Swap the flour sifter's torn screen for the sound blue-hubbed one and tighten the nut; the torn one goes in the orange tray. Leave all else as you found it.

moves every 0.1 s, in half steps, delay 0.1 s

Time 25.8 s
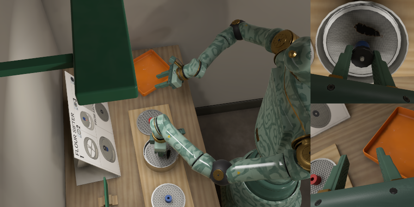C557 R498855509419559509511500599048e593817556 L504870428500600500504500400033e558816381

L500506500500378500500
L500508500500378500500e500500497
L500508500500378500500
L501508499500378500500
L501508499500378500500
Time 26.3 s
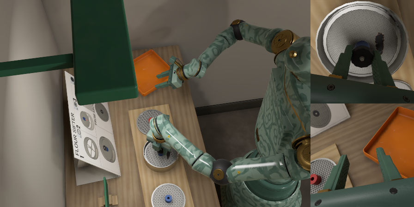C557 R499855509419559509511500599048e593817556 L504870428501600500592500461032e558816381

L501508499500380500500
L501508499499380501500
L501508499499378501500
L501508499500378500500
L501508499500378500500
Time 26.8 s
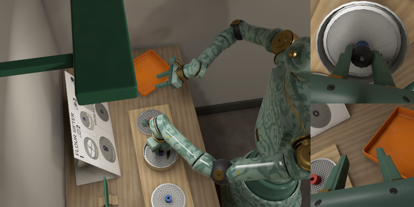C557 R498855509419559509511500599048e593817556 L504869428500600500575500566033e559817381

L503508500500378500500
L503508500500378500500
L503508500500378500500
L503508500499378499500
L503508500499380499500
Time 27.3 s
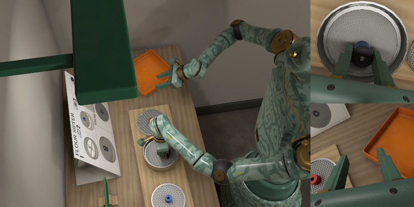C557 R498855509419559509511500599048e593817556 L504869428500600501473499596032e559818382

L503508500500380500500
L503508500500378500500e501504501
L503508500499386499500
L503508500500428500500
L501508501500472500500
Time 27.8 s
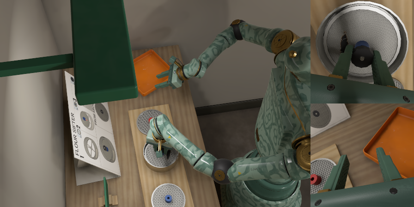C557 R499855509419559509511500599048e593817556 L504869428500600500402500520032e560819383

hold
hold
L501506501499522499516
L501504501500550500500
L501500501500580500500
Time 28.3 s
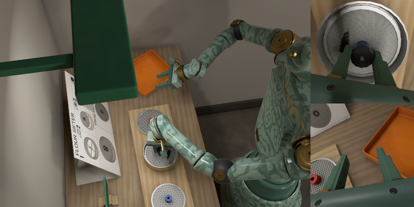C557 R499855509419559509511500599048e593817556 L504869428500600500400500510035e560819383

L501498499500604500500
L501498499500614500500
L500500500500616500500
L500498500500618500500
L501498499501618499500
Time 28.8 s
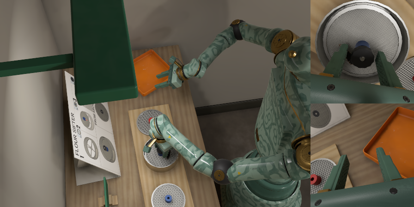C557 R498855509419559509511500599048e593817556 L504870428500600500451500587048e560818382

L501498499501618499500
L500498500500616500500
L500498500500616500500
L500500500500616500500
L501500499500618500500
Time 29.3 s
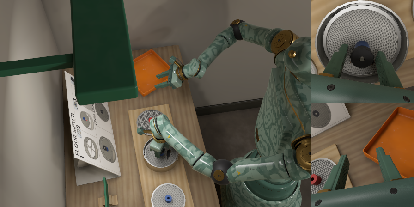C557 R498855509420559509511500599048e593817556 L504870428500600500555499584048e559817382

L501498499500618500500
L500498500500616500500
L500498500500616500500
L501498501500618500500
L501498499500618500500
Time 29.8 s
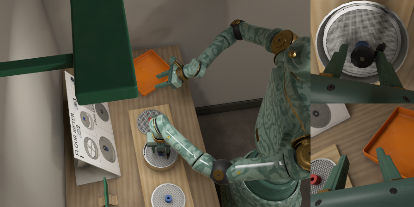C557 R498855509420559509511500599048e593817556 L504870428501600500600499490048e559817381

L501498499500616500500
L500498500500616500500
L500498500500618500500
L501498499501606501477
L501500499501552501500
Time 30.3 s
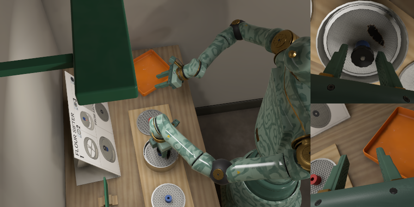C557 R498855509420559509511500599048e593817556 L504869428501600500537500407048e558816381

L503500500500490500500
L501502501500436500500
L501504501500402500500
L501506501500388500500
L500506500500384500500
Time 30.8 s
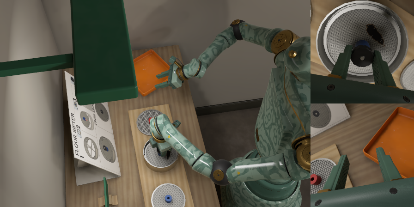C557 R498855509419559509511500599048e593817556 L504869428500600500552500415034e558816381

L500508500500384500500
L500508500500384500500
L501508501500384500500e500502497
L501508501500384500500
L501508501500384500500
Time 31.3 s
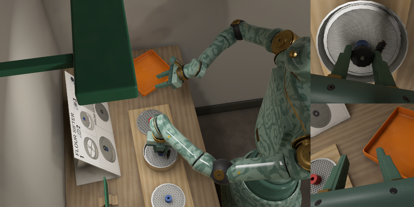C557 R499855509419559509511500599048e593817556 L504869428500600500600500503034e559817381

L501508501500384500500
L501508501500384500500
L501508501500384500500
L501508501499384501500
L501508501499384501500
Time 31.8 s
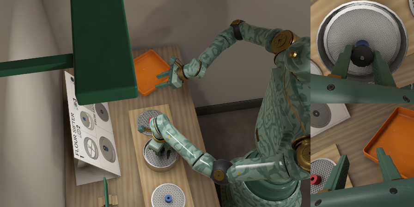C557 R499855509419559509511500599048e593817556 L504869428500600500546499589034e559817381

L501508501500384500500
L501508501500384500500
L501508499500384500500
L501508499500384500500
L501508501500384500500
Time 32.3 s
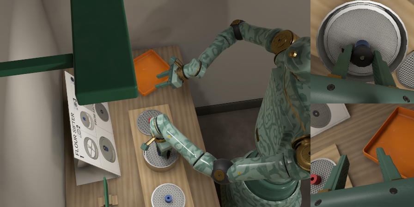C557 R499855509419559509511500599048e593817556 L504869428500600500445500584034e560818382

L501506501500390500500
L501498499500430500500
L501490499500474500500
L500486500
L501488501
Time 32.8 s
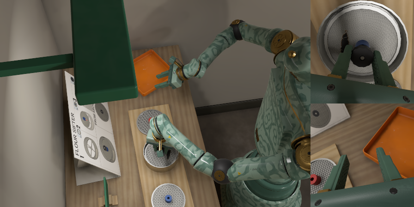C557 R498855509420559509511500599048e593817556 L504868428500600500403500526034e560819383

L501494501
hold
hold
R506500471500492500500 L501472499
R511500440500484500500 L500444497
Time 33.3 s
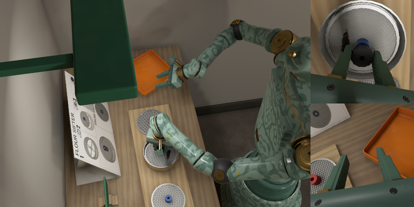C557 R498855509419559509511500599048e593817556 L504867428500600500403500526034e560819383

R517500413499478501500 L498430491501500504500e487476479
R521502396499474501500 L495430483501502510500
R521504385500470500500 L489432464503504521500
R523504378500468500500 L484436445507506532500
R523502375500468500500 L479436431508508539500
